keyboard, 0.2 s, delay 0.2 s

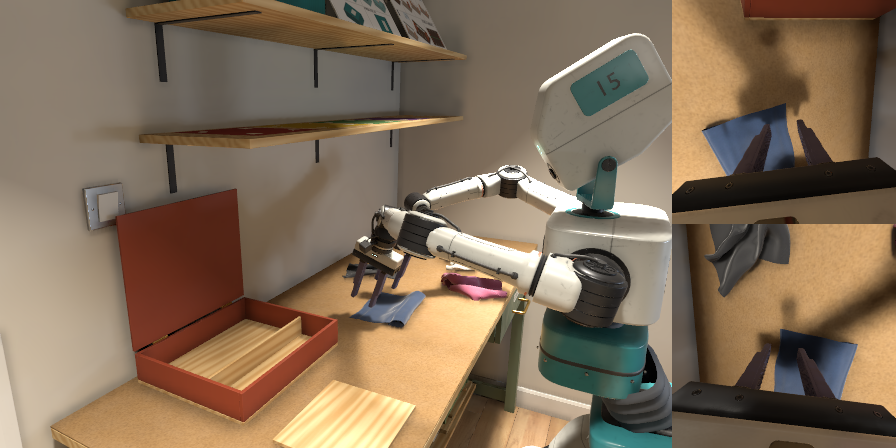R 153 539 1409, -31 94 11, 82 33 -47, 49. L 75 540 1277, -25 94 22, -82 -33 47, 48. Base. Camera 596, 0 25 97, 100 1 0

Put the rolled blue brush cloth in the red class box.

R> d15 r11 s19 k4 q1 l4 z21 L> d23 r10 s6 k1 l5 z22
